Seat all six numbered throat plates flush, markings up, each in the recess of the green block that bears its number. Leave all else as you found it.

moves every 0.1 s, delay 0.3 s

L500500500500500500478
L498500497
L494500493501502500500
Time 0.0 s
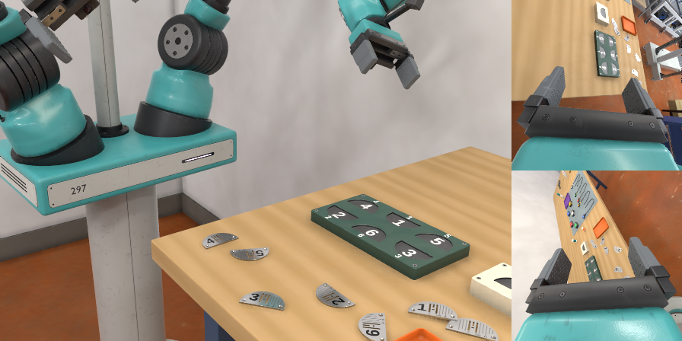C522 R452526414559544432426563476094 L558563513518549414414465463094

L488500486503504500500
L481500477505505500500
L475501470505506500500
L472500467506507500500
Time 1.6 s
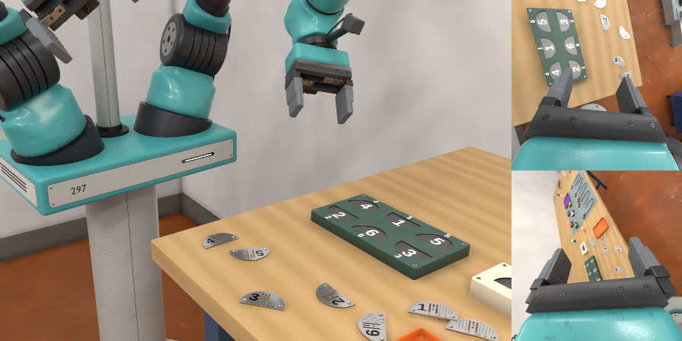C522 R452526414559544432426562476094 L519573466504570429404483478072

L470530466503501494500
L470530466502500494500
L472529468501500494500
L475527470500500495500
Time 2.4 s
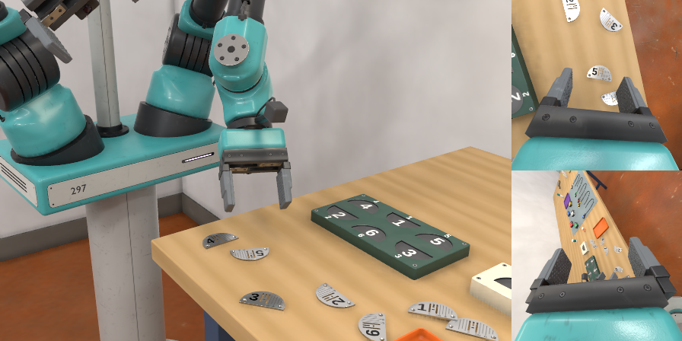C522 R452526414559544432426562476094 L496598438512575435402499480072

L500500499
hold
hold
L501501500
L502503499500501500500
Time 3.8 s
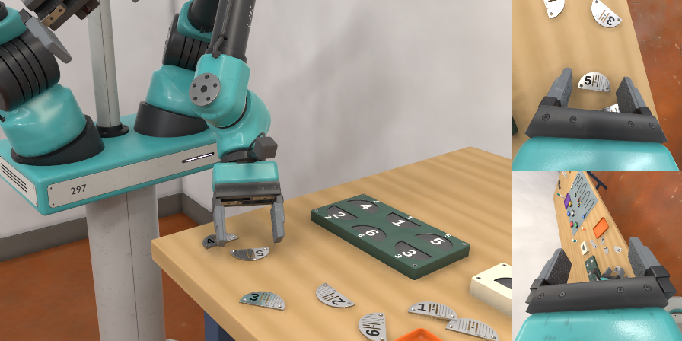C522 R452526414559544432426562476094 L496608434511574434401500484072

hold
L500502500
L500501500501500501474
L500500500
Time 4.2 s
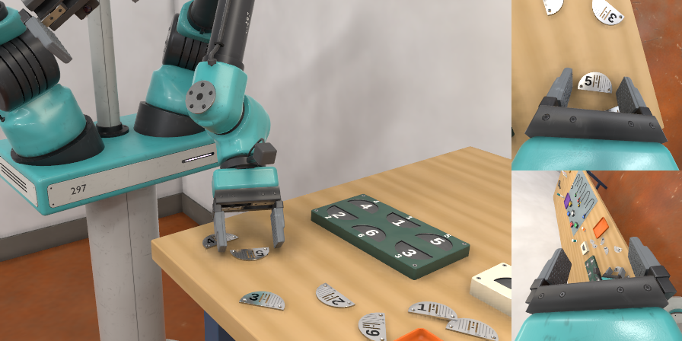C522 R452526414559544432426563476094 L496609434511574433401500484072

hold
hold
hold
hold
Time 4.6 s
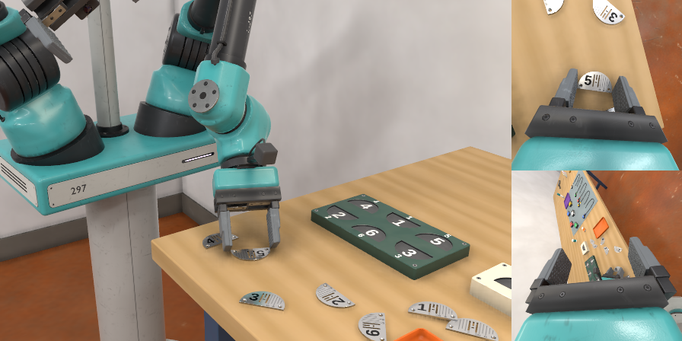C522 R452526414559544432426563476094 L496609434511574434401500484057

L500494500
L501487500500499500500
L504481500500497500500
L508479499500493500500
L513480498501489500500
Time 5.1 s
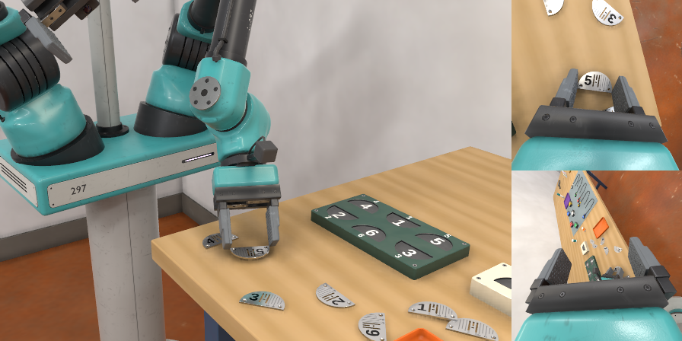C522 R452526414559544432426563476094 L496606434511574434401500483057

L516486498502485501500
L519492497502483501500
L520497498502482501500
L520500498501482501500
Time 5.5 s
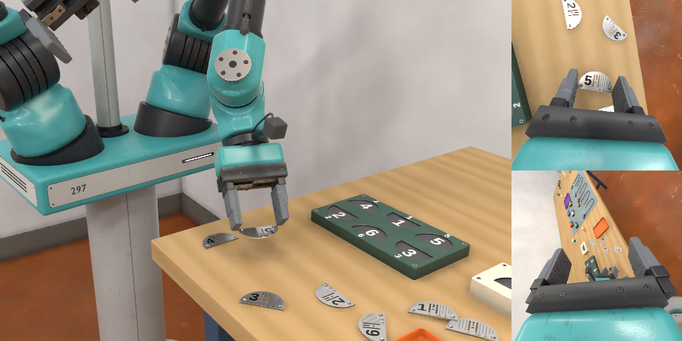C522 R452526414559544432426563476094 L501598434521575438405500468057

L520500498501482500500
L519501498501481500500
L519500498501482501500
L520500499501482501500
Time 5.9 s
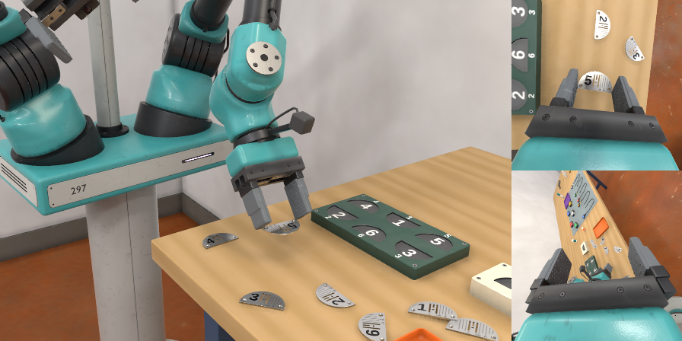C522 R452526414559544432426563476094 L510598433536577447418500443057

L520500499501482501500
L519501499501481502500
L519500499501482502500
L519500499501482501500
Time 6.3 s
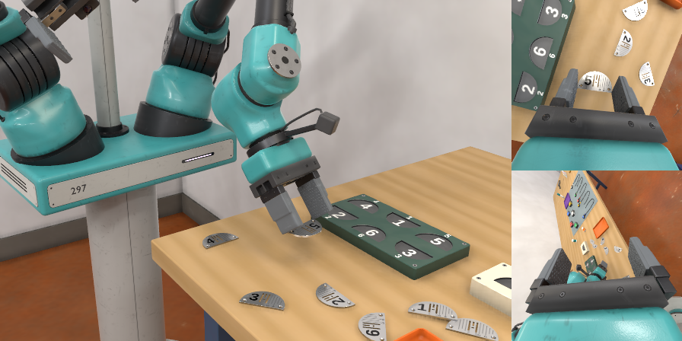C522 R452526414559544432426562476094 L518598432548578460436500423057

L519500499501482501500
L519501499501481501500
L519500499501481502500
L518500499500482502500
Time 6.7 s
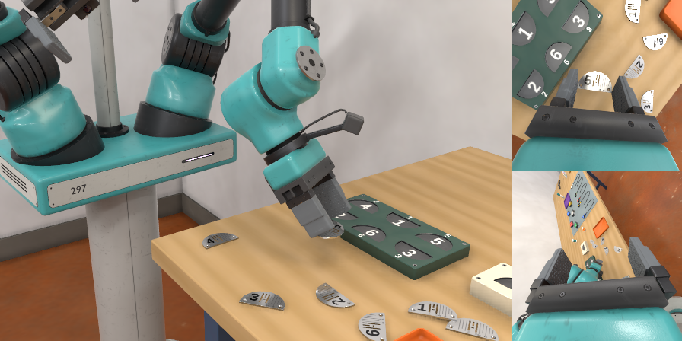C522 R452526414559544432426562476094 L526598432555580476459500409057

L518500500500482501500
L518500500500482501500
L518500499500482502500
L518501499500482502500
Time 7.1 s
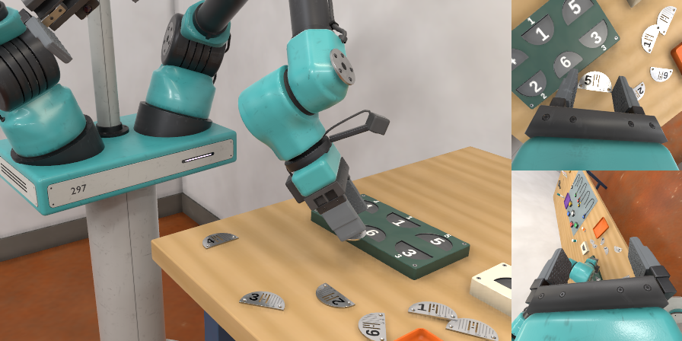C522 R452526414559544432426562476094 L534598432557582492487500401057

L518500500500482502500
L517500500500482501500
L517500499500482501500
L517501499500482502500
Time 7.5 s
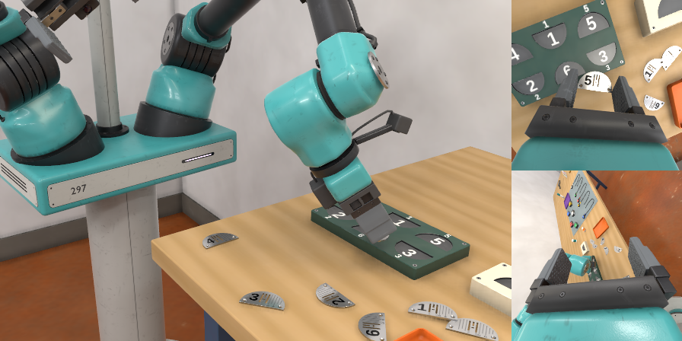C522 R452526414559544432426562476094 L542598432555584508514500401057

L517500500499482502500
L516501500499483501500
L514501500499485501500
L510500499500489501500
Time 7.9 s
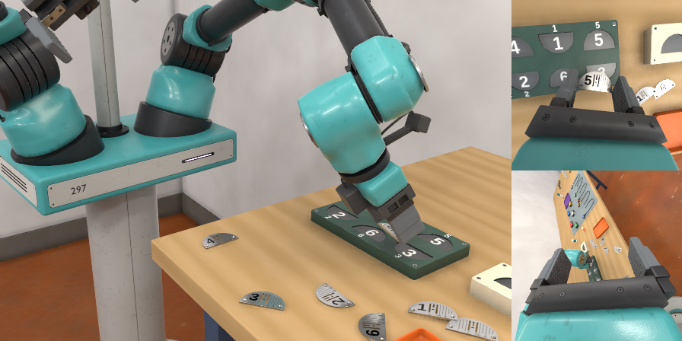C522 R452526414559544432426562476094 L550598432548585521540500408057

L506500500500493500500
L503500500
L501500500500499500500
hold
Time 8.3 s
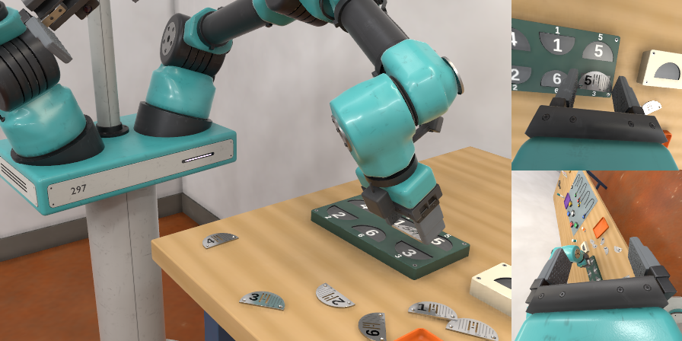C522 R452526414559544432426562476094 L554598432543586529555500417057

hold
L507504505
L514508509500499500500
L517510511
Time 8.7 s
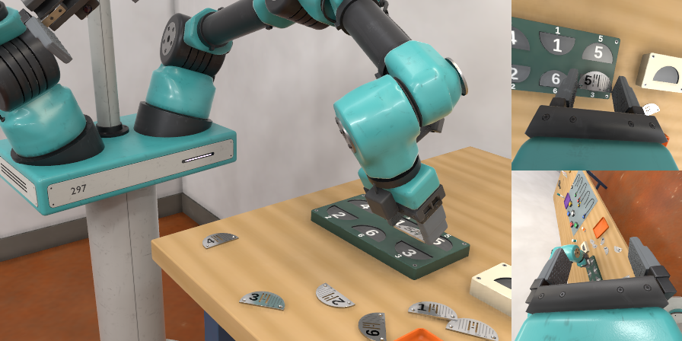C522 R452526414559544432426563476094 L554598432543586529556500417057

L514510510
L512509509
L509507506
L505504503
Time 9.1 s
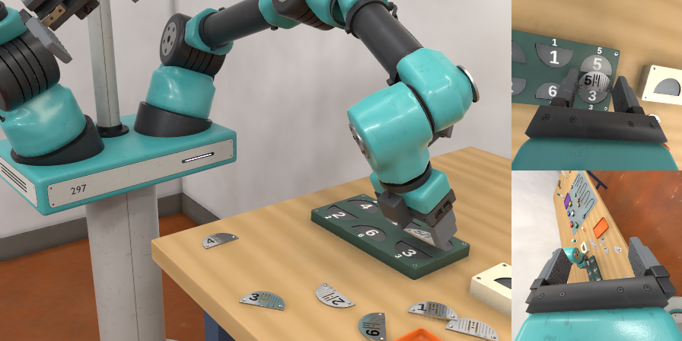C522 R452526414559544432426563476094 L560602436542586530557500418057

L503502502
L503501502
L504501503
L504501503
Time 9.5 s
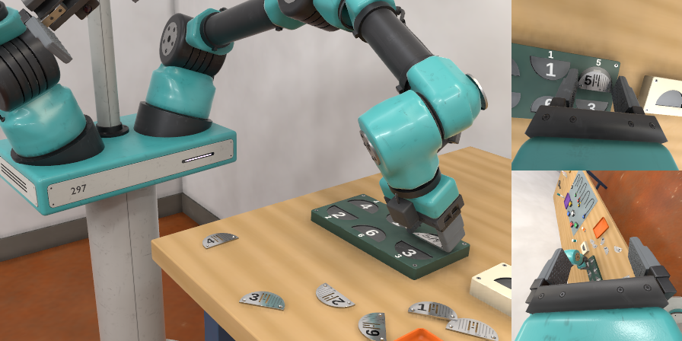C522 R452526414559544432426563476094 L563604438542586530557500418057

L504500502
L503501501
L502501501
hold
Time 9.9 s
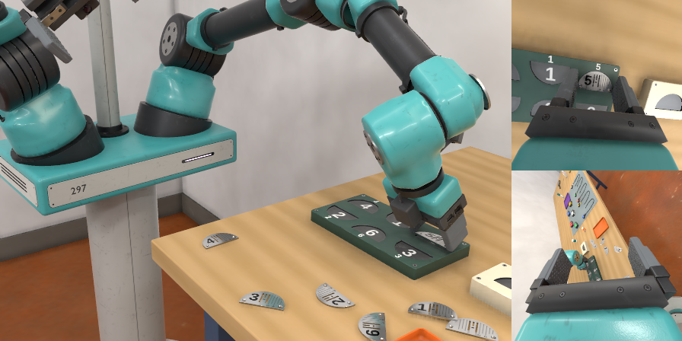C522 R452526414559544432426563476094 L564604439542586530557500418057

R500500500
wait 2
L501501500500503499500
L501501499500505499500
L501500500500504500500
L501500500500502500510
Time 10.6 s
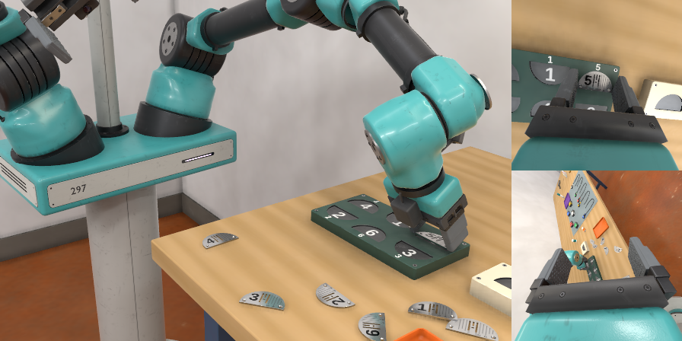C522 R452526414559544432426563476094 L564605439542586529557500418057

R500500500 L501500500500501500509
hold
hold
hold
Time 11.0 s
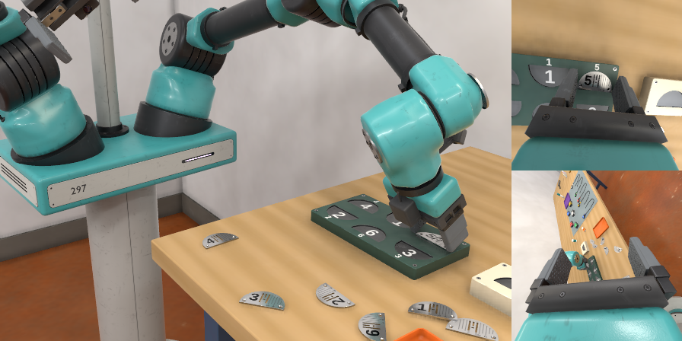C522 R452526414559544432426563476094 L565605439544586527553500415066

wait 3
L500496500500500500506
L499492498
L495488492501503499500
L491487485501507498500
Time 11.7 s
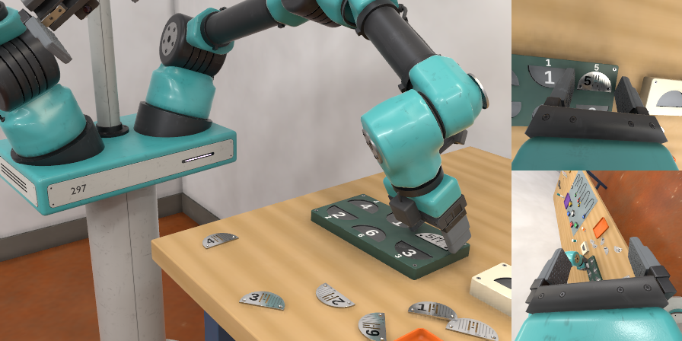C522 R452526414559544432426563476094 L565604439544586527552500415071

L486490476501510496500
L482495467502514495500
L478498462503516495500
L478498461502516495500
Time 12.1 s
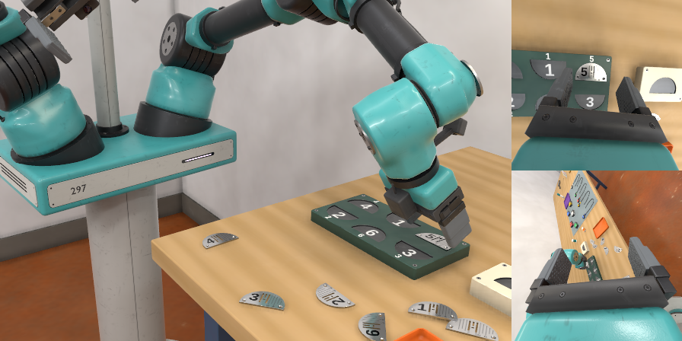C522 R452526414559544432426562476094 L561599432549584524544500410072

L478499461501516494500
L478500461500517494500
L476501461500517494500
L477502462500517494500
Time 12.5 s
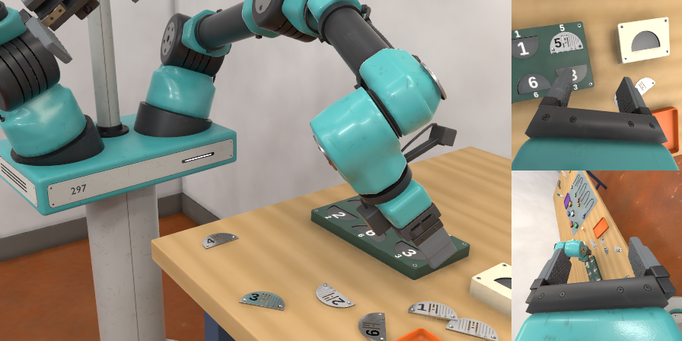C522 R452526414559544432426562476094 L552598416559579514522500402072

L478505463500516495500
L481507467500514495500
L486507476499510496500
L491505485499506498500
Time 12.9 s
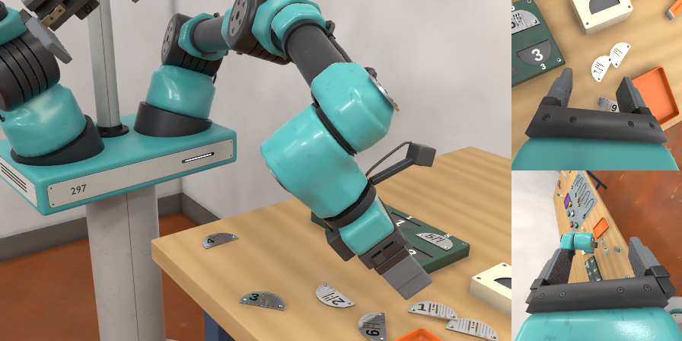C522 R452526414559544432426562476094 L542599399567574498497500400072

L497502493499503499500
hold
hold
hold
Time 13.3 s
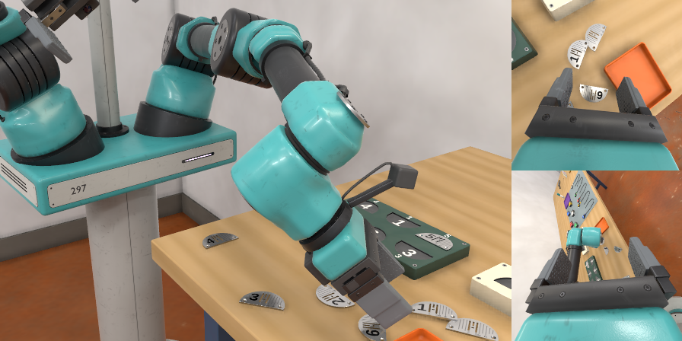C522 R452526414559544432426562476094 L538602391569572491487500401072

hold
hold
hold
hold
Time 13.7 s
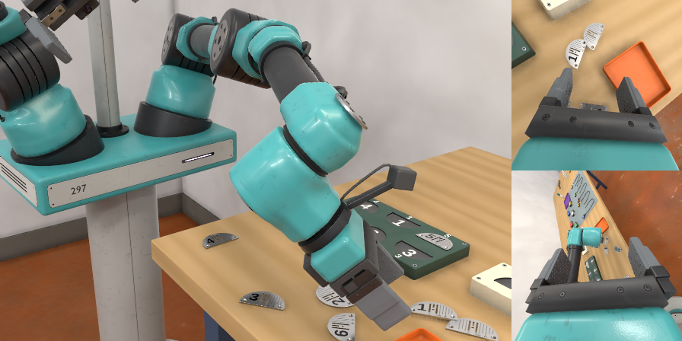C522 R452526414559544432426563476094 L538601391569571490487500401072

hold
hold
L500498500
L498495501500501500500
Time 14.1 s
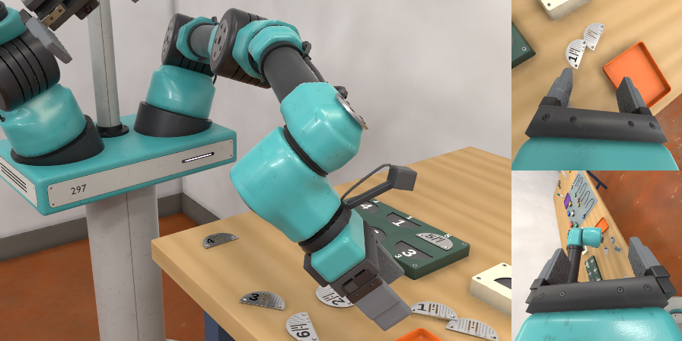C522 R452526414559544432426563476094 L538601391569571490487500401072

L493492506500504500500
L487492513501506501500
L480494520501509501500
L475498524501511501500
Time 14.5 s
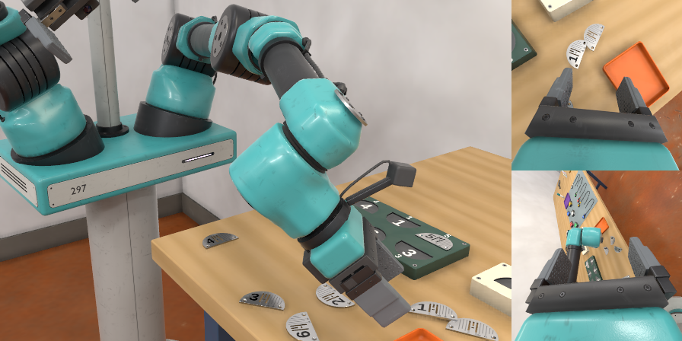C522 R452526414559544432426563476094 L537600392569571489484500401072

L471499529500513502500
L467500533501515503500
L464500535501516502500
L463500536501516502500
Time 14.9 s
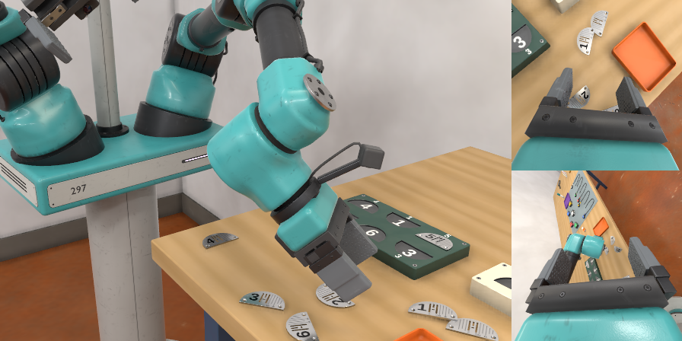C522 R452526414559544432426563476094 L527598402565572478469500405072

L464500536502516502500
L463500536502517502500
L463502536502516502500
L463502536502516502500
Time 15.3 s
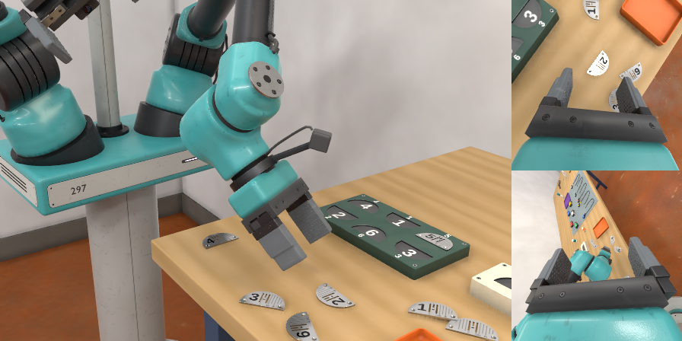C522 R452526414559544432426563476094 L511598418556574464447500415072

L464504535502516502500
L466507532502515501500
L473509526501512501500
L481507517501508501500
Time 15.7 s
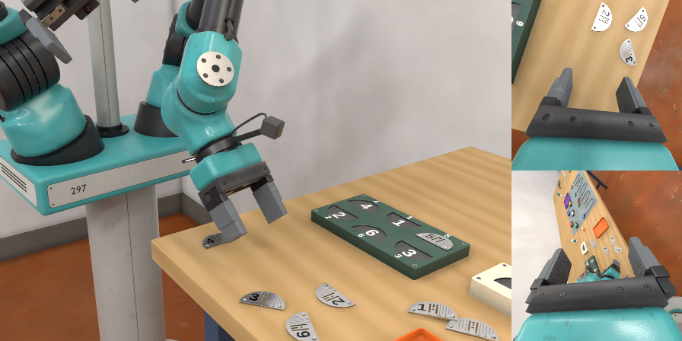C522 R452526414559544432426563476094 L495599433544577453428500431072

L490504509501504501500
hold
hold
hold
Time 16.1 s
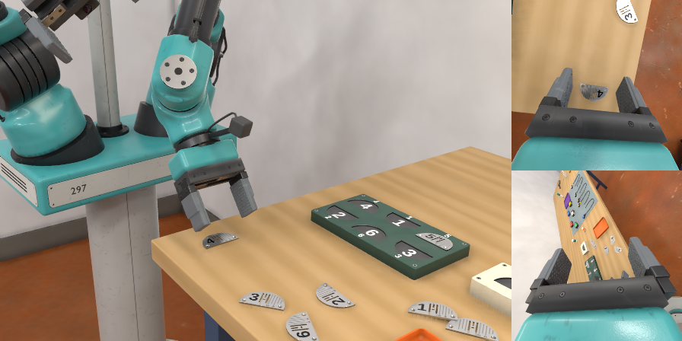C522 R452526414559544432426563476094 L486602441537578449419500441072

L502506498
L503512496
L503514495500501500500
L502512496
L502510498
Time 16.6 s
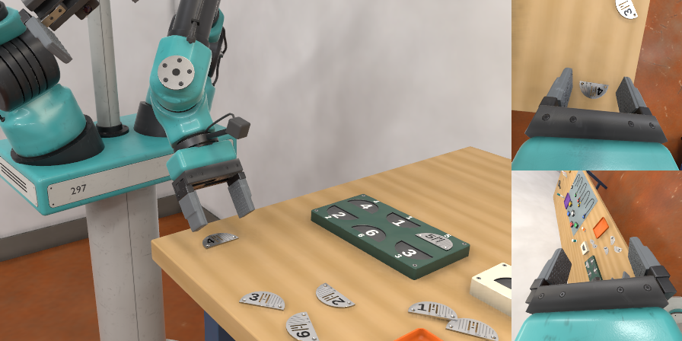C522 R452526414559544432426562476094 L486604441537578449419500441072

L501507500
L500504500
L500502500
L500502500500500500474
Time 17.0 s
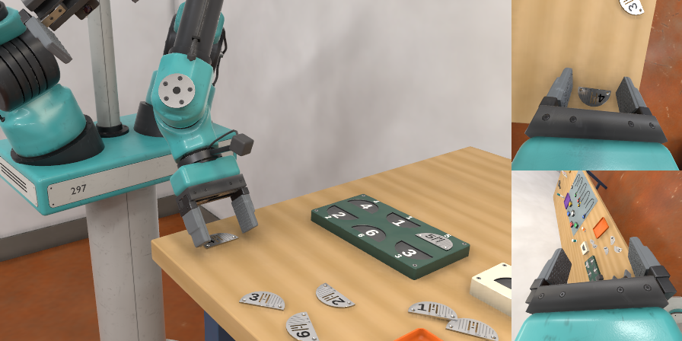C522 R452526414559544432426562476094 L487608440536578449419500442072

hold
hold
R500500500
hold
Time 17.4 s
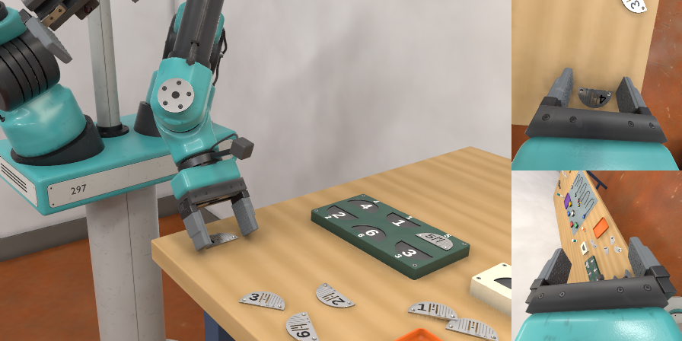C522 R452526414559544432426562476094 L488609440537578449419500442063

R500500500
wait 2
L500495500499500500500
L501488500498501500500
L504480502498504501500
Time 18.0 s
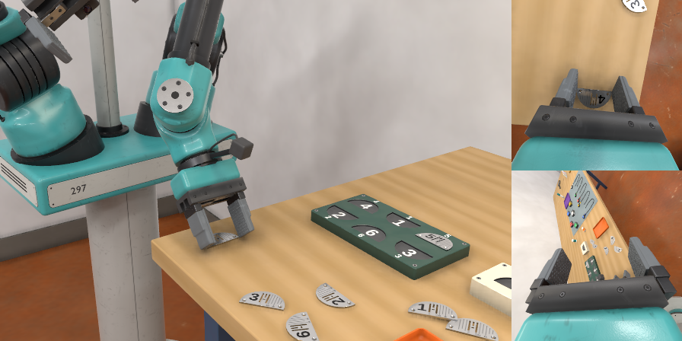C522 R452526414559544432426563476094 L487609440537578449419500442057

L509477504498507502500
L515479506498511503500
L520485508500515503500
L523492510501516504500
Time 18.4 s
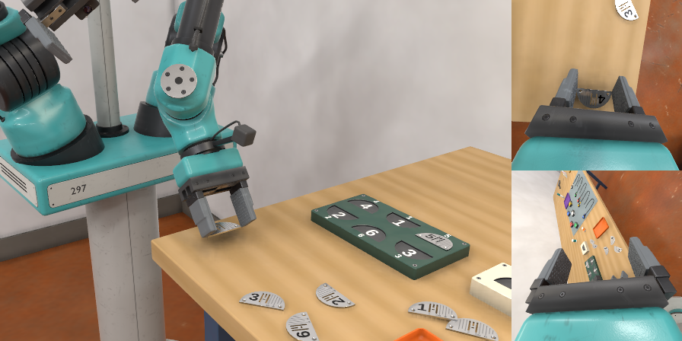C522 R452526414559544432426563476094 L489602441533577445415498447057

L524497511500517504500
L524499510500518504500
L524499510500518503500
L524499511499517502500
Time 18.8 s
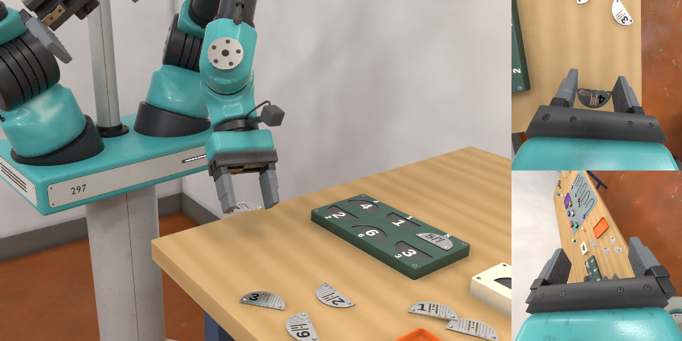C522 R452526414559544432426563476094 L498598445515578439406493468057

L524498512498517502500
L524499512498517502500
L524500511497518502500
L523500511497518501500
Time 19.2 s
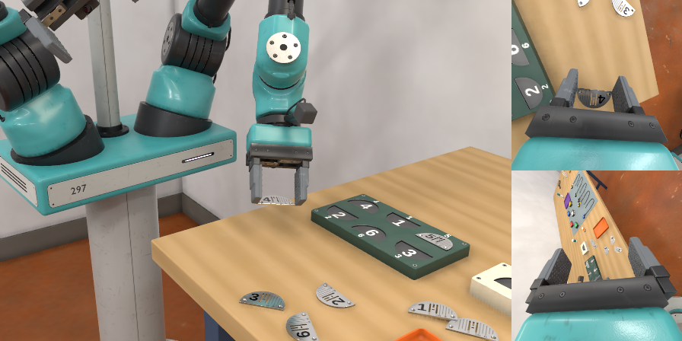C522 R452526414559544432426563476094 L508597450495577437401489494057

L523500512497517501500
L523500512497517501500
L524500512496518501500
L523500513495518500500
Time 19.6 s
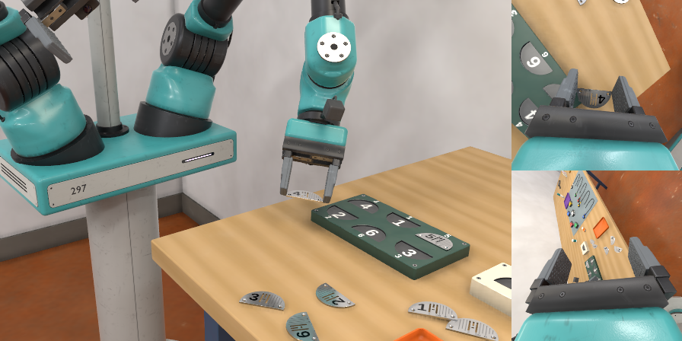C522 R452526414559544432426563476094 L518597455477574437403487521057

L524500513495518500500
L523501512495518499500
L523501513495518499500
L523501513495518499500
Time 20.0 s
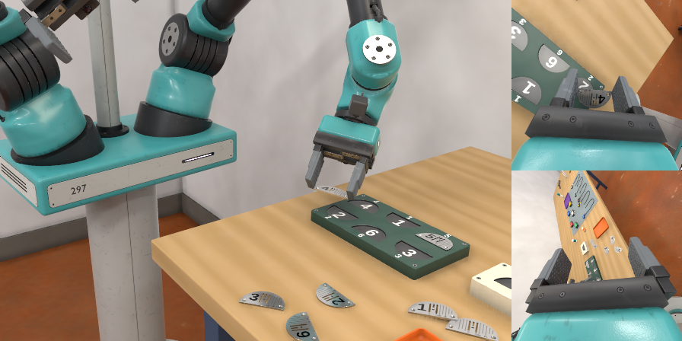C522 R452526414559544432426563476094 L529597461460570441412490547057

L524501513495518499500
L522501512495518499500
L520500511496516499500
L514500508497512500500
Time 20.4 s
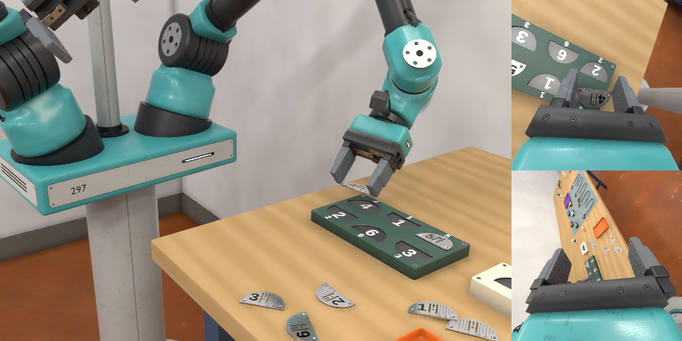C522 R452526414559544432426563476094 L539597466446566448428496570057

L509500505498507500500
hold
hold
hold
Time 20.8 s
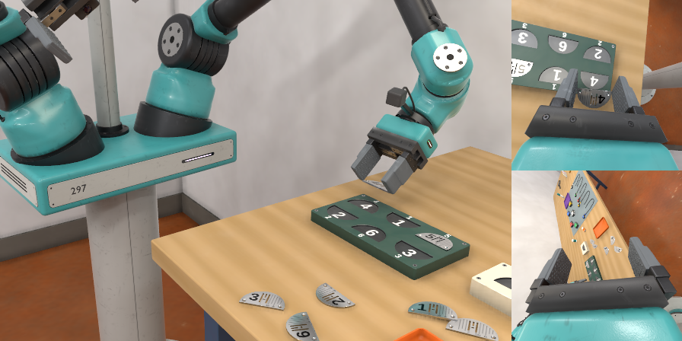C522 R452526414559544432426563476094 L545597470437564456442500582057

hold
L493502495500502500500
L485505491500503500500
L481508488
L482509488
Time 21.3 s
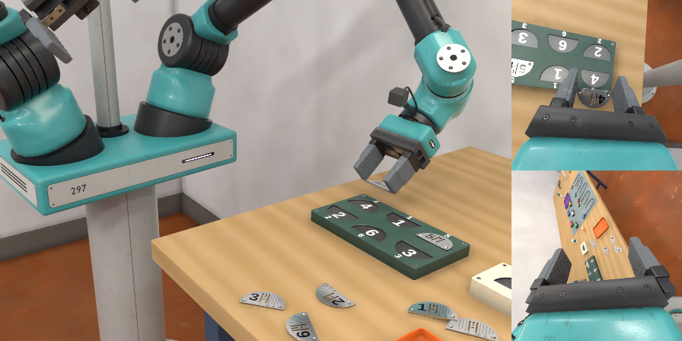C522 R452526414559544432426562476094 L545597470437564456443500582057

L486510491
L492510495
L497507498
L499504499
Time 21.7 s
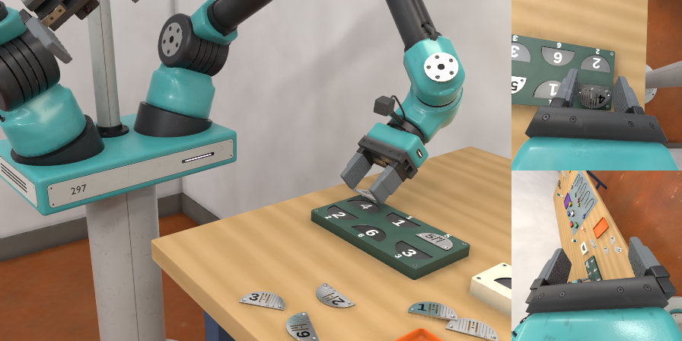C522 R452526414559544432426562476094 L537601465436564458445500583057

L502502501
L503501502
L504500503
L504500503
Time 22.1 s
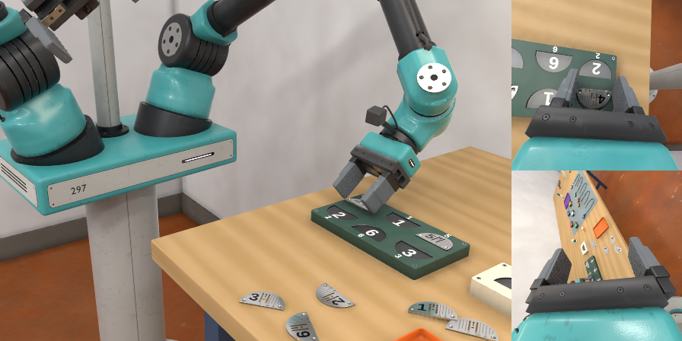C522 R452526414559544432426563476094 L536603464436564458445500583057

L503501502
hold
hold
hold
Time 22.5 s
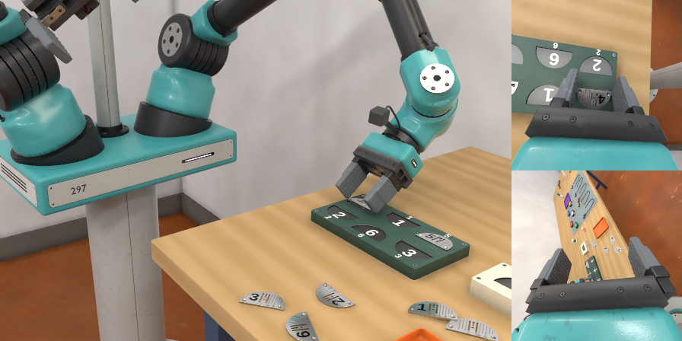C522 R452526414559544432426563476094 L537603465436564458445500583057

L501501501500500499510
L500501500500500499509
hold
hold
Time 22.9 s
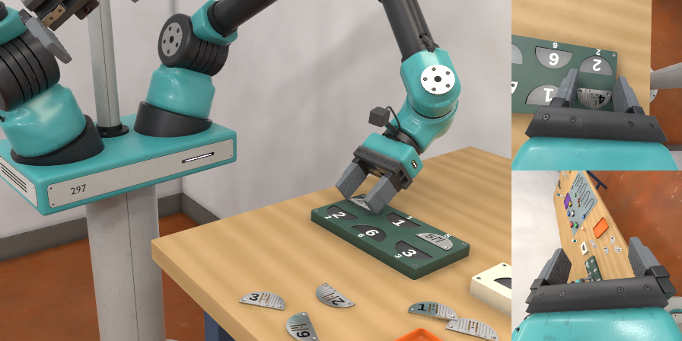C522 R452526414559544432426563476094 L537604465436564458445500583057

L500500500
hold
hold
hold
L500496499500500500506
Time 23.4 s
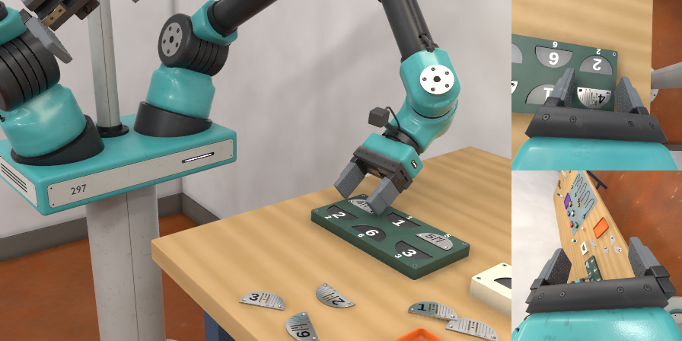C522 R452526414559544432426563476094 L537604465436564458445500583066

L499491498
L498487491501500500500
L496487482501500499500
L492491470501500498500
L490496460501500498500
